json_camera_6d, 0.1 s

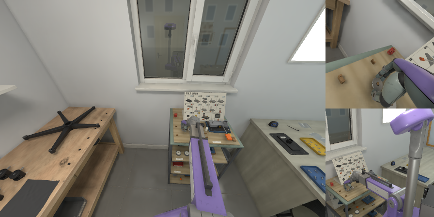R 197 195 1030, 0 81 59, -28 -56 78, 30, tips 15 24 121, 23 68 123, 6 69 123, -8 30 74, -17 31 65. Base. Camera 798, 0 -81 -59
{"arm": {"position": [0.197, 0.195, 1.030], "rotation": [-0.960, 0.165, -0.228, -0.282, -0.563, 0.777], "gripper": 0.030, "thumb": [0.015, 0.024, 0.121], "index": [0.023, 0.068, 0.123], "middle": [0.006, 0.069, 0.123], "ring": [-0.008, 0.030, 0.074], "little": [-0.017, 0.031, 0.065]}, "base": [0.000, 0.000, 0.000]}

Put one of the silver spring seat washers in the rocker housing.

{"arm": {"position": [0.197, 0.191, 1.027], "rotation": [-0.960, 0.165, -0.228, -0.282, -0.563, 0.777], "gripper": 0.015, "thumb": [0.016, 0.030, 0.120], "index": [0.023, 0.064, 0.122], "middle": [0.006, 0.065, 0.122], "ring": [-0.008, 0.029, 0.070], "little": [-0.016, 0.030, 0.061]}, "base": [0.000, 0.000, 0.000]}
